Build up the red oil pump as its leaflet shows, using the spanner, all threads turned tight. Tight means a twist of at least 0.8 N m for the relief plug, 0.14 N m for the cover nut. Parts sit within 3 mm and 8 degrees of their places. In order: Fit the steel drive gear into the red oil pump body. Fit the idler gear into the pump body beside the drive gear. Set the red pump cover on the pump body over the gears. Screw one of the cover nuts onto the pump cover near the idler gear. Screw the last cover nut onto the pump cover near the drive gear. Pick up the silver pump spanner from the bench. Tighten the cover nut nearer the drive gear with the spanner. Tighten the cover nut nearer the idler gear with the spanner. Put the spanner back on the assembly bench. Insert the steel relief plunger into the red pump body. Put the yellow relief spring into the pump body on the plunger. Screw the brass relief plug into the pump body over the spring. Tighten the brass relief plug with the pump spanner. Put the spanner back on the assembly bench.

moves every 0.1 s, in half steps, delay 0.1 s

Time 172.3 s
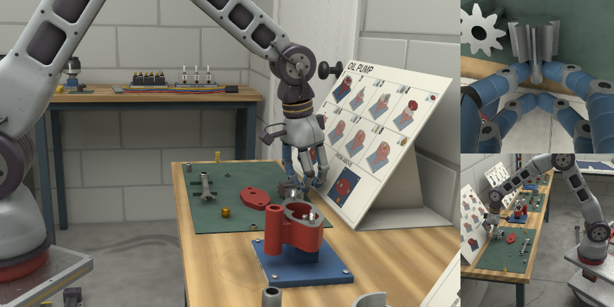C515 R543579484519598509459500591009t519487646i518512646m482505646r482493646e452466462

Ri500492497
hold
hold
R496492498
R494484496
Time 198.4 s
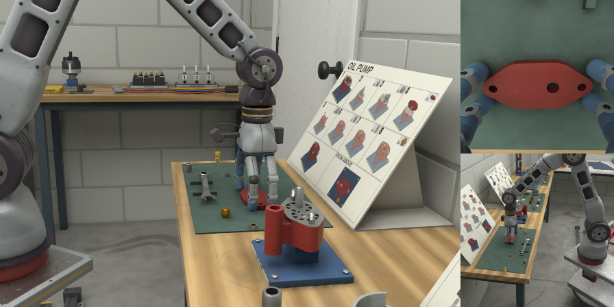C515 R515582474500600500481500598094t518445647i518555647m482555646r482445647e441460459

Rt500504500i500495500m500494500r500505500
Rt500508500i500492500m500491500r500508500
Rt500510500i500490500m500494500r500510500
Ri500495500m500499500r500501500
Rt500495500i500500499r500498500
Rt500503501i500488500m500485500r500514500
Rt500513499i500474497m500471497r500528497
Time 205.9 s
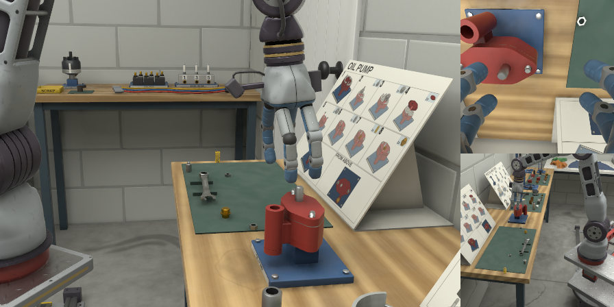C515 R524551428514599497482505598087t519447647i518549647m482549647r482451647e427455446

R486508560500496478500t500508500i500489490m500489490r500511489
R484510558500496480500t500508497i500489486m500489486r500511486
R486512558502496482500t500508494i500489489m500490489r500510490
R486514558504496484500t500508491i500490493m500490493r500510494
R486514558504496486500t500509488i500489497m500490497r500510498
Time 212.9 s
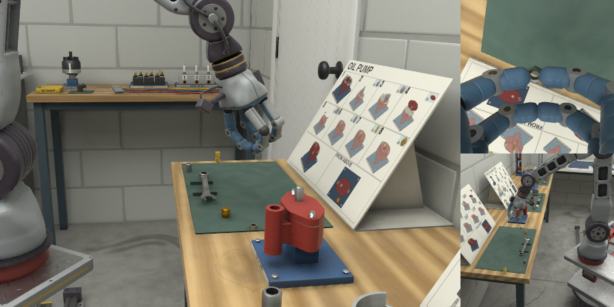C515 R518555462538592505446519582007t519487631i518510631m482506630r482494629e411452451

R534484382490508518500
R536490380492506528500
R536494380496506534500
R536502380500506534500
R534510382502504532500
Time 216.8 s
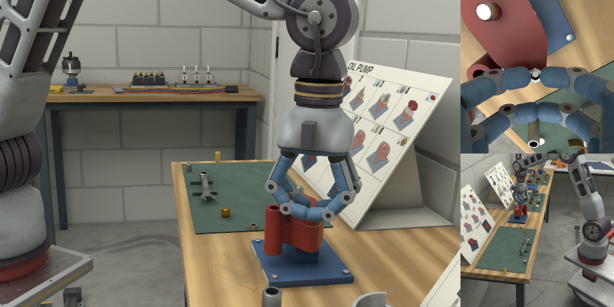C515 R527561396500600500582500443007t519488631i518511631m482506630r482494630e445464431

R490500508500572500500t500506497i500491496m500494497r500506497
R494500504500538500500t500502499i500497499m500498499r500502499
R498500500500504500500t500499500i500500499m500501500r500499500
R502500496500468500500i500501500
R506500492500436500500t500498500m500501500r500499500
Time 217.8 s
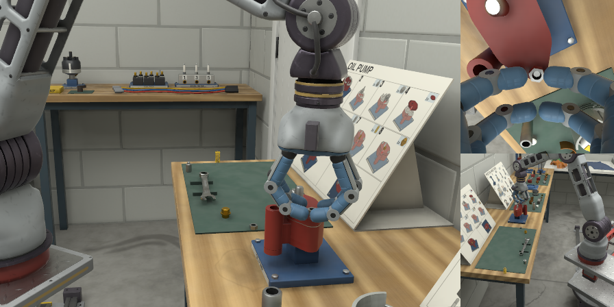C515 R529561395500600500600500492016t519483631i518515632m482510630r482490630e448465430

R516500506498384500500t500502499
R514500510498384500500i500499499
R512500512500382500500
R510500514500382500500
R506500516500384500500
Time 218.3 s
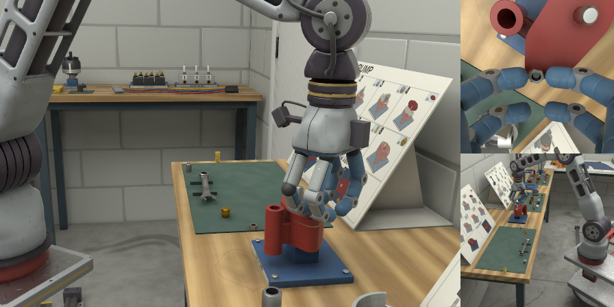C515 R533561397500600500553500585014t519485630i518515631m482514630r482486630e450466430

R502500518500384500500
R500500516500386500500t500502500i500498500m500499500r500501500
R498500514500404500500t500505500i500495500m500495500r500504500
R496500510500428500500i500495500
R498500506500460500500t500502500i500495500m500495500r500504500
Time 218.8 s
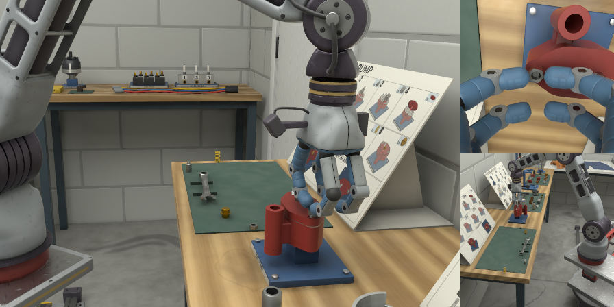C515 R533561401500600500458500591009t519487631i518512631m482512630r482488630e449466432

Rt500499499m500495500r500505500
Ri500500499m500495500
R500500498500508500500i500500499m500495500r500505500
R502500494500534500500t500501500i500498499m500499500r500501500
R502500490500564500500t500504499i500494498m500497498r500503498
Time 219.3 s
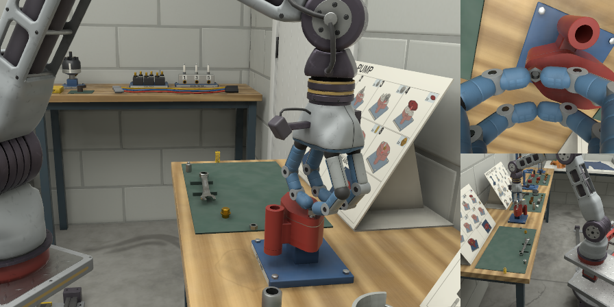C515 R533561402500600500453500588008t519487630i518511631m482506631r482493631e450466432

R502500486500590500500t500506497i500490495m500493495r500507495
R502502484500608500500t500507496i500488494m500491494r500508494
R498502482500616500500m500492495r500508495
R494500482500616500500t500508496m500492495
R490500484500616500500
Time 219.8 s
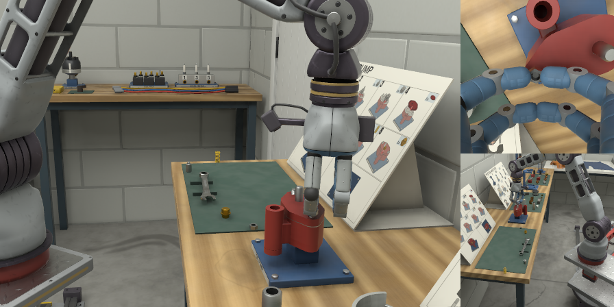C515 R533561398500600500542500591007t519488631i518511631m482505630r482494629e450466430

R486502486500618500500i500488493r500508496
R484502490500618500500
R482502492500616500500
R480502496500616500500
R480502500500618500500
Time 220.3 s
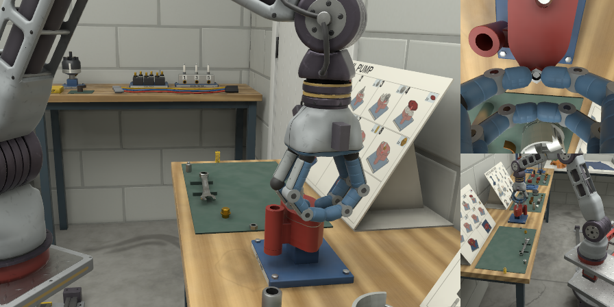C515 R530561395500600500600500505007t519488631i518511632m482505630r482494630e447465430

R482502504500618500500
R482502508500614500500
R486502508500596500500
R490502508500572500500
R492502504500540500500
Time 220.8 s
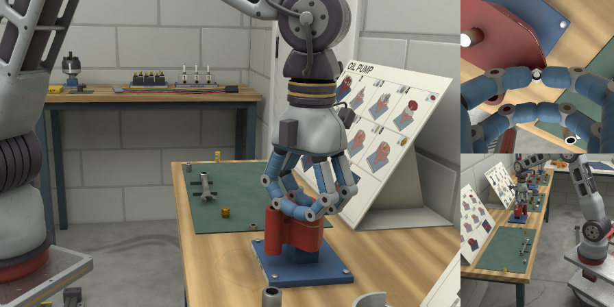C515 R526561397500600500558500419007t519488631i518511632m482505630r482494630e444463431

hold
hold
hold
R500500500500500500500
hold
hold
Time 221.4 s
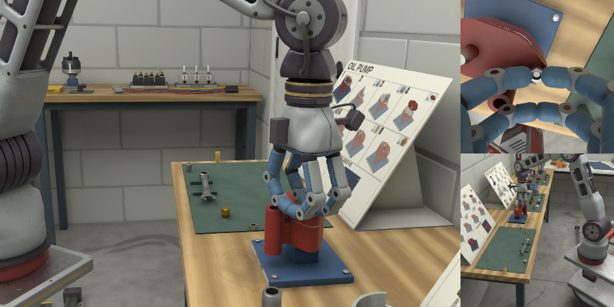C515 R526561397500600500548499412007t519488631i518511632m482505630r482494630e444463431

hold
R498500500500496500500t500504497i500492496m500495497r500505497
R498500498500490502500t500501500i500498500m500499500r500501500
R500502496500464502500t500499500i500501500m500501500r500499500
R504502494500436500500
R510502492500410500500t500498500i500501500m500501500r500499500
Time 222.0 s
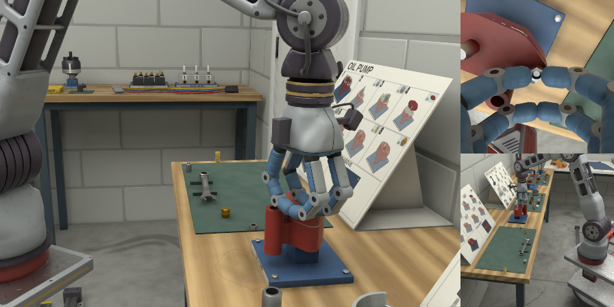C515 R526561397500600500564500423008t519488631i518512632m482506630r482492630e445463431

R514500492500392500500t500498500i500501500m500501500r500499500
R516500494500384502500t500496500i500504500m500504500r500496500
R518500498500382500500t500497500i500504500
R518502502500382500500t500499500i500502499m500505500r500495500
R516500506498384500500i500500499m500505500
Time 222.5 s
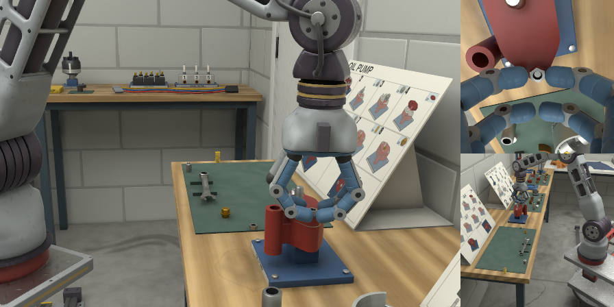C515 R530561395500600500599500514016t519484631i518516632m482510630r482489630e448466430

R514500508498384500500i500498499
R514500512500382500500t499501499
R510500514500382500500
R506500518500384500500
R502500518500384500500
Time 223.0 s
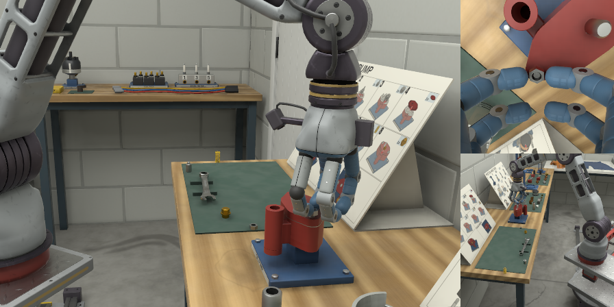C515 R533561398500600500533500594014t518485630i518515631m482514630r482486630e450466431

R500500516500386500500t500502500i500498499m500499500r500501500
R498500514500404500500t500505500i500495499m500495500r500504500
R498500512500428500500
R498500506500460500500t500499500i500495500m500495500r500504500
Ri500500501m500495500r500504500
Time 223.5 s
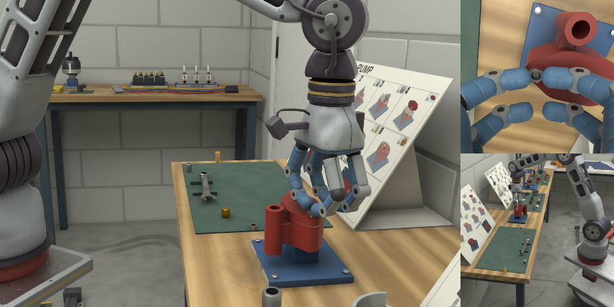C515 R533561402500600500450500587008t518488631i518512630m482510630r482489630e449466432

Ri500501500m500495500r500504500
R500500498500508500500i500501500m500495500r500504500
R502500494500534500500t500502500i500498499m500499499r500501500
R504500490500564500500t500504498i500493497m500496497r500504497
R502500486500590500500t500502500i500499500m500498500r500502500
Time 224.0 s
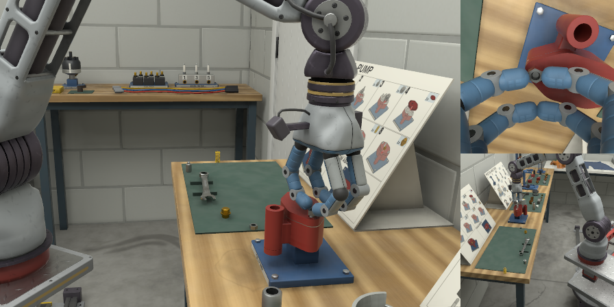C515 R533561401500600500464500593009t518487630i518511631m482506631r482493631e450466432

R500500484500608500500i500498499m500499500r500501500
R498500482500616500500t500504498i500495497m500495498r500505498
R496500482500616500500t500506497i500491495m500492495r500508495
R490500484500616500500t500507496i500489494m500491494r500510494
R488500486500618500500
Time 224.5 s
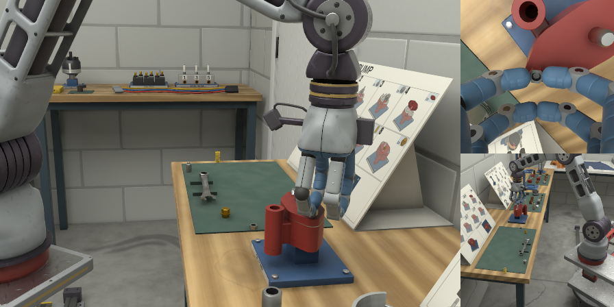C515 R533561398500600500551500586009t518487631i518512631m482505631r482493630e450466430

R484500490500618500500
R482500492500616500500r500508495
R482500496500616500500
R480500500500618500500
R480500504500618500500
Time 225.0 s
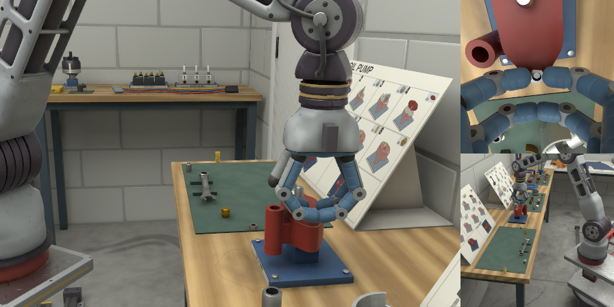C515 R529561395500600500600500494009t518488631i518512631m482505630r482494630e447465430

R482502506500614500500
R486502508502596500500
R490500508502572500500t500504497i500491495m500493496r500506496
R496500506500538500500t500501499i500497499m500498499r500502499
R500500502500504500500t500499500i500501500m500501500r500499500
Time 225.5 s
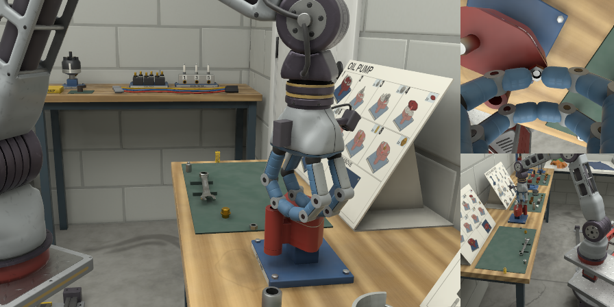C515 R525561397500600500551500414007t518488630i518512631m482505630r482494630e444463431

R502500498500466500500i500502500
R506500494500436500500t500498500m500501500r500499500
R510500492500410500500t500498500i500502500
R514500492500392500500t500496500i500503500m500503500r500497500
R516500494498384500500i500504500
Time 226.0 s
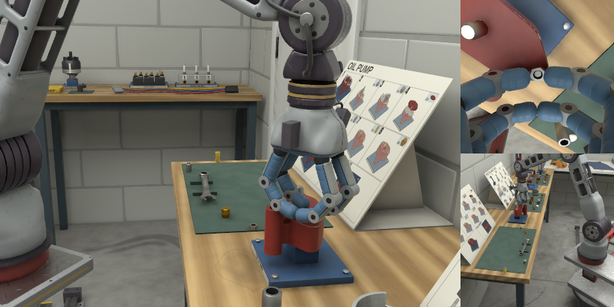C515 R527561396500600500581500442011t518487630i518514631m482507631r482492630e445464430

R518500496498382500500t500499500i500503500m500504500r500496500
R518500502500382500500i500500499m500506500r500495500
R518500506500384500500i500498499
R516500508500384500500t500501500
R512500512500382500500i500498500
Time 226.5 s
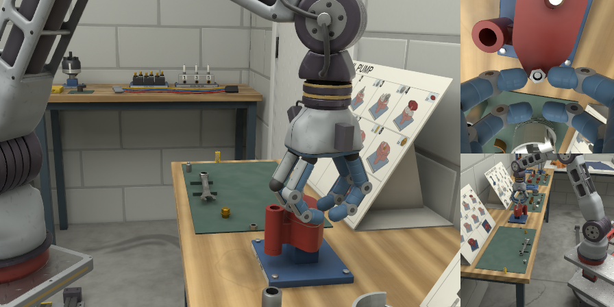C515 R531561396500600500589500545016t518485630i518516631m482513631r482487630e449466430

R510500516500382500500
R508500518500384500500
R504500516500384500500
R500500516500386500500t500502500i500498500m500498500r500502500
R496500514500404500500t500505500i500495500m500495500r500505500
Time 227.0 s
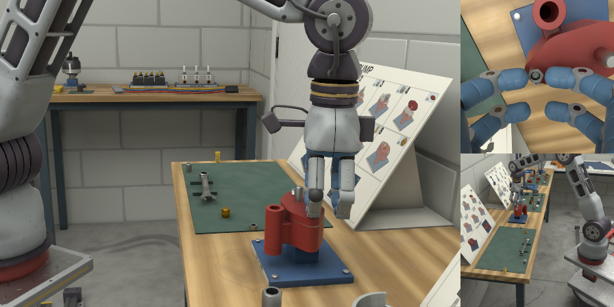C515 R534561400500600500501500600013t518485630i518515631m482514631r482485630e450466431

R496500510500428498500i500495500
R498500506500460498500t500499500i500495500m500495500r500505500
R498500504500486500500i500500499m500495500r500505500
Ri500500499m500495500r500505500
Rt500501499i500499499m500499499r500500499
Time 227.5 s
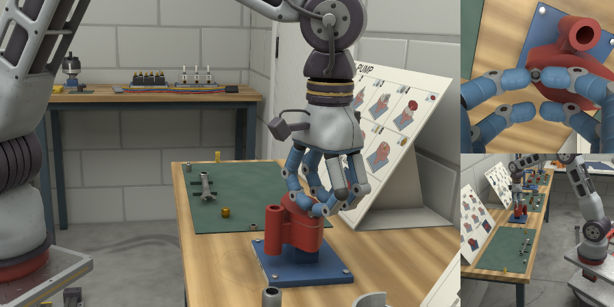C515 R533561402500600500448500585008t518486631i518511631m482508631r482492631e449466432

R502500498500506500500t500504499i500494498m500497498r500503498
R502500494500534500500t500504500i500497500m500497499r500503499
R504500490500566500500t500501500i500499500m500499500r500501500
R502502486500592500500t500503498i500495497m500496498r500503498
R500502484500608500500t500505496i500491494m500493495r500507495
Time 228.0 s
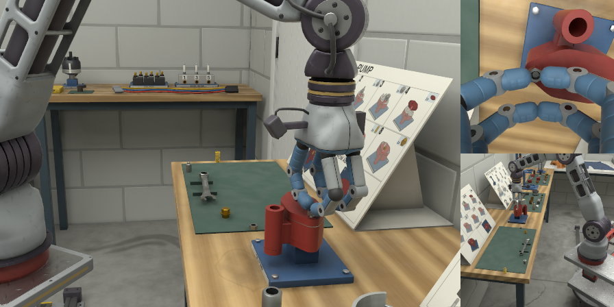C515 R534561401500600500479500598007t518488631i518511631m482507631r482493631e450466431

R498502482500616500500t500506496i500490493m500491494r500509494
R494500482500616500500i500490494r500508495
R490500484500616500500t500507497i500489494r500508496
R486500486502618500500
R484500490502618500500
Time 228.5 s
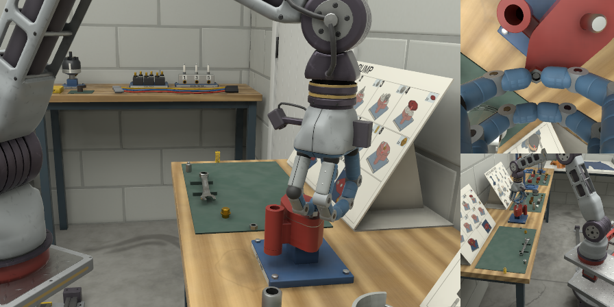C515 R532561396500600500576500565007t518488631i518511631m482506630r482494629e449466430

R482500492500616500500
R482502496500616500500
R480502500500618500500
R482502504500618500500
R482502508500614500500
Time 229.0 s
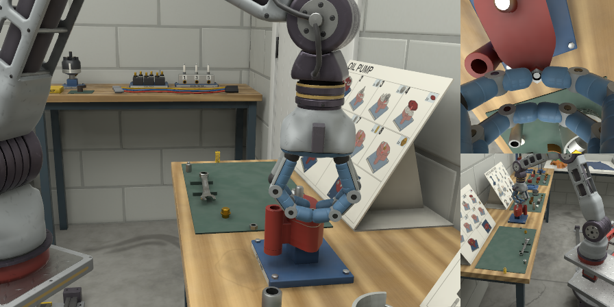C515 R528561396500600500592500461007t518489631i518512631m482506630r482494629e446464430

R486502508500596500500
R490502508502572502500t500504497i500491495m500493497r500506497
R494500504502538502500t500501499i500497498m500498499r500502499
R496500500500504500500t500499500i500501500m500501500r500499500
R500502496500466500500
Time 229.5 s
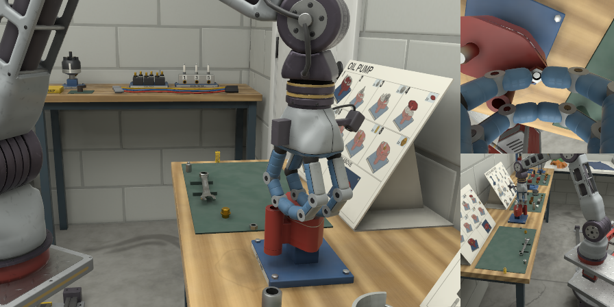C515 R526561397500600500550500413007t518488631i518512631m482506630r482494630e444463431

R506500494500436500500t500498500r500499500
R512500492500410500500i500501500m500501500r500499500
R514500492500392500500t500496500i500503500m500503500r500497500
R516502494500384500500t500497500i500504500m500504500
R518500498498382500500t500498500i500504500r500497500
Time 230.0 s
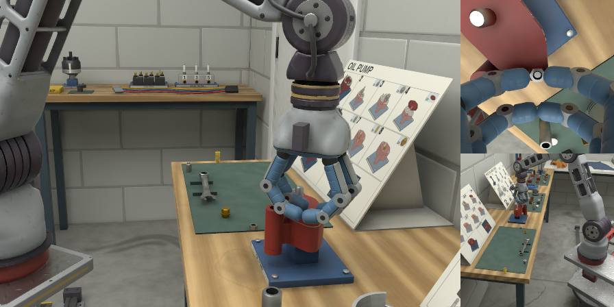C515 R528561395500600500596500470013t518485631i518514632m482508630r482491630e447465430

R518500502498382500500t500501500i500501499m500505500r500496500
R516500506500384500500i500499499r500496500
R514500508500384500500
R514500512500382500500i500498500r500498501
R510500514500382500500
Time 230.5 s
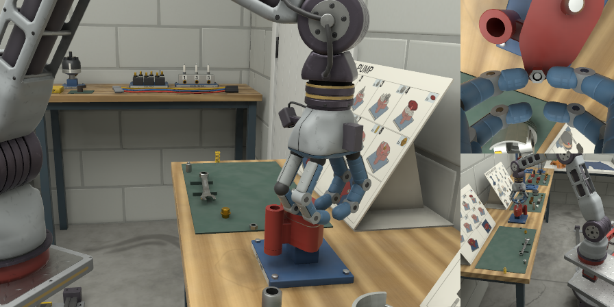C515 R532561397500600500570500571015t518485631i518516631m482514630r482486630e450466430

R506500516500384500500i500499500
R502500518500384500500
R500500518500386500500t501502500i500498500m500499501r500502500
R498500514500404500500t501505500i500495500m500496501r500505500
R496500510500428500500i500495500r500505500
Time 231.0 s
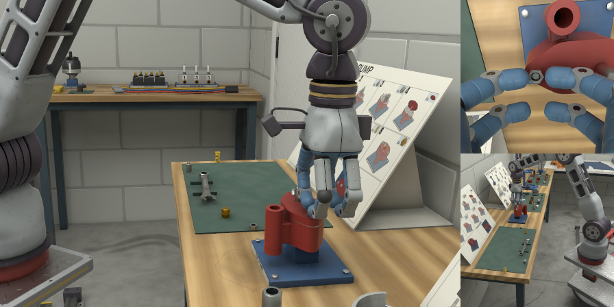C515 R533561401500600500471500596012t518486631i518514631m482514631r482486631e450466432

R498500506500460500500t500499500i500495500m500495500r500505500
Rt500499499i500499499m500494499r500505499
Ri500500499m500494500r500505500
R500500498500508500500t500501499i500498499m500499499r500501499
R502500494500534500500t500504498i500494497m500497497r500504497
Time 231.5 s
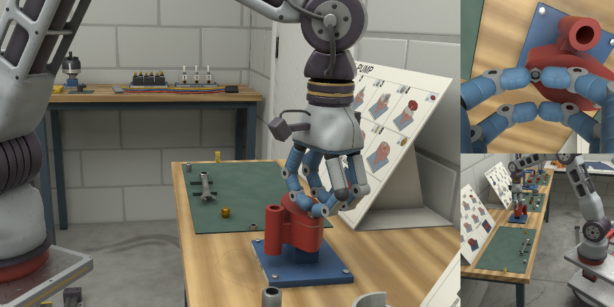C515 R533561402500600500449500586008t519487630i518511631m482507631r482493631e450466432

R504500490500564500500t500506497i500491496m500494495r500506495
R502500486500590500500i500490495r500507496
R500500484500608500500t500506497i500489495m500493497
R496502482500616500500t500507496i500488494m500493496r500507496
R494502482500616500500
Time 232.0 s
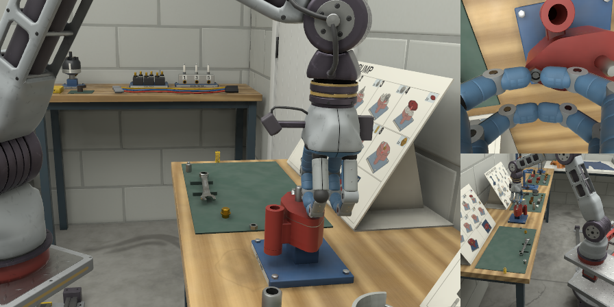C515 R534561399500600500521500598007t519488631i518511631m482506629r482494629e450466430

R488502484500616500500
R486502486500618500500
R482502490500618500500
R480502492500616500500
R480502498502616500500
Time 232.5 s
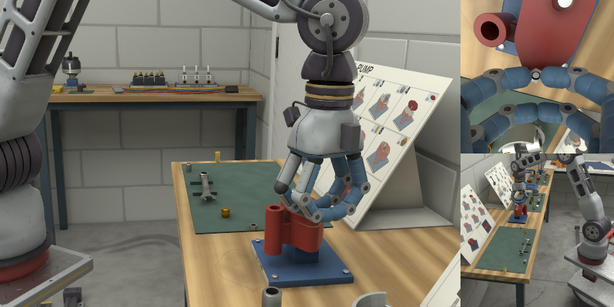C515 R531561395500600500597500526007t519488631i518511631m482506629r482494629e448465430

R480502500502618500500
R480502506500618500500
R482502508500614502500
R486502510500596502500
R490502508500572500500
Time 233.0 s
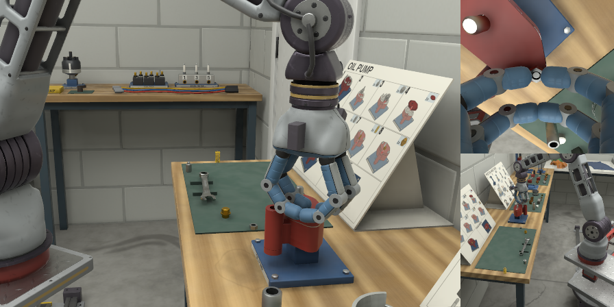C515 R526561396500600500569500428007t519488631i518511631m482506629r482494629e445464431

R492502506500540500500
hold
hold
hold
R500500500500500500500
hold
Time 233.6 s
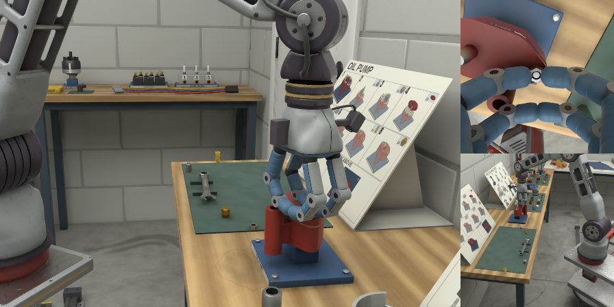C515 R526561397500600500548500412007t519488631i518511632m482506629r482494629e444463431

hold
hold
R498500500500496500500t500504498i500492496m500496498r500504498
R498502500500488500500t500501500i500499500m500499500r500501500
R500502496500464502500t500499500i500501500m500501500r500499500
R504502494500436502500
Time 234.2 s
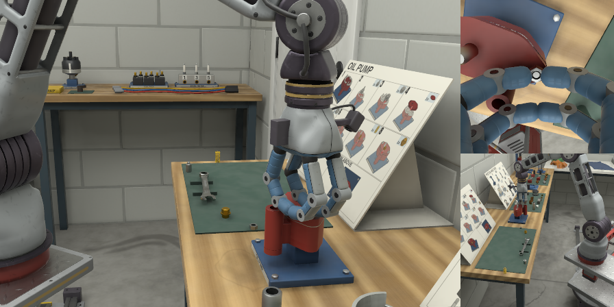C515 R526561397500600500554500416007t519489631i518512632m482507630r482494630e445463431

R510502492500410500500t500498500i500501500m500501500r500499500
R514500492500392500500t500498500i500501500m500501500r500499500
R516500494500384500500t500496500i500503500m500503500r500497500
R518500498500382500500t500497500i500504500
R518502502500382500500t500499500i500502499m500505500r500495500
